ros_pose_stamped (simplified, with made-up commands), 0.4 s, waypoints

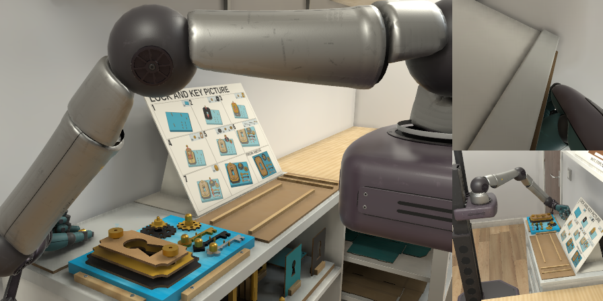R 660 90 17, -6 -96 -28, 100 -6 0, 14, tips 15 26 124, 15 67 125, 6 44 74, -10 41 66, -21 39 59. Base. Camera 7 582 346, 53 -82 -22, -84 -55 0
pose: {position: {x: 0.6602, y: 0.0898, z: 0.0168}, orientation: {x: 0.582, y: 0.548, z: -0.437, w: 0.412}}
gripper: {position: 0.0138}
thumb: {thumb_x: 0.0150, thumb_y: 0.0264, thumb_z: 0.1242}
index: {index_x: 0.0150, index_y: 0.0666, index_z: 0.1252}
middle: {middle_x: 0.0064, middle_y: 0.0437, middle_z: 0.0743}
ring: {ring_x: -0.0102, ring_y: 0.0407, ring_z: 0.0656}
little: {little_x: -0.0214, little_y: 0.0391, little_z: 0.0593}
base: {forward: 0.0000, left: 0.0000, turn_left: 0.000}

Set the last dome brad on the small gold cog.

pose: {position: {x: 0.6609, y: 0.0890, z: 0.0151}, orientation: {x: 0.572, y: 0.556, z: -0.450, w: 0.401}}
gripper: {position: 0.0075}
thumb: {thumb_x: 0.0150, thumb_y: 0.0304, thumb_z: 0.1242}
index: {index_x: 0.0150, index_y: 0.0626, index_z: 0.1252}
middle: {middle_x: 0.0065, middle_y: 0.0433, middle_z: 0.0742}
ring: {ring_x: -0.0103, ring_y: 0.0407, ring_z: 0.0658}
little: {little_x: -0.0210, little_y: 0.0391, little_z: 0.0593}
